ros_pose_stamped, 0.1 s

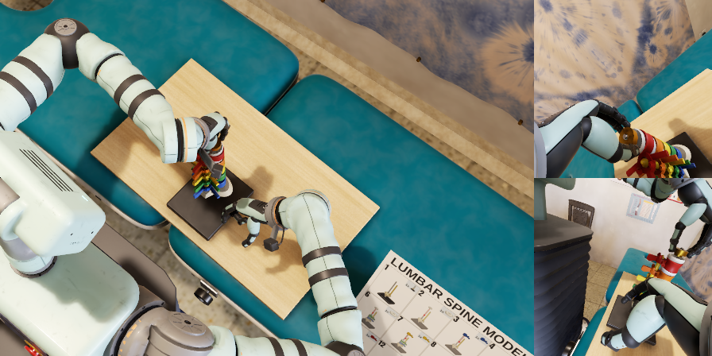R 331 -127 916, -45 9 -89, 17 98 1, 34, tips 12 7 104, 13 71 105, 5 36 62. L 420 0 1015, 0 0 -100, -98 -19 0, 25, tips 12 -20 105, 20 -58 105, 5 -58 106. Camera -40 -423 2339, 33 21 -92, 62 -78 4
right_pose: {position: {x: 0.3312, y: -0.1268, z: 0.9156}, orientation: {x: -0.084, y: -0.968, z: -0.025, w: 0.237}}
right_gripper: {position: 0.0341}
right_thumb: {thumb_x: 0.0124, thumb_y: 0.0072, thumb_z: 0.1044}
right_index: {index_x: 0.0125, index_y: 0.0713, index_z: 0.1052}
right_middle: {middle_x: 0.0053, middle_y: 0.0365, middle_z: 0.0620}
left_pose: {position: {x: 0.4203, y: 0.0002, z: 1.0149}, orientation: {x: 0.770, y: -0.638, z: 0.001, w: 0.003}}
left_gripper: {position: 0.0254}
left_thumb: {thumb_x: 0.0119, thumb_y: -0.0203, thumb_z: 0.1052}
left_index: {index_x: 0.0198, index_y: -0.0582, index_z: 0.1052}
left_middle: {middle_x: 0.0051, middle_y: -0.0584, middle_z: 0.1061}

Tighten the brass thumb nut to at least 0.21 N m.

right_pose: {position: {x: 0.3307, y: -0.1256, z: 0.9160}, orientation: {x: -0.084, y: -0.968, z: -0.025, w: 0.237}}
right_gripper: {position: 0.0345}
right_thumb: {thumb_x: 0.0125, thumb_y: 0.0070, thumb_z: 0.1044}
right_middle: {middle_x: 0.0054, middle_y: 0.0365, middle_z: 0.0621}
left_pose: {position: {x: 0.4198, y: 0.0012, z: 1.0148}, orientation: {x: 0.663, y: -0.749, z: 0.000, w: 0.003}}
left_gripper: {position: 0.0096}
left_thumb: {thumb_x: 0.0134, thumb_y: -0.0283, thumb_z: 0.1026}
left_index: {index_x: 0.0199, index_y: -0.0569, index_z: 0.1042}
left_middle: {middle_x: 0.0051, middle_y: -0.0550, middle_z: 0.1040}
